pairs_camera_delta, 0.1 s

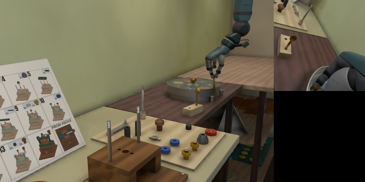R 351 -73 1262, 1 97 26, -100 2 -3, 0, tips 15 37 124, 16 53 126, 6 44 63. Base. Camera 1250, -1 -97 -26

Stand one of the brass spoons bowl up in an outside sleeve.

position x=-3 y=+2 z=+0 thumb thumb_x=+1 thumb_y=+8 thumb_z=-2 index index_x=+1 index_y=-8 index_z=-3 middle middle_x=+0 middle_y=+0 middle_z=+0 | base forward=+0 left=+0 turn_left=+0.0
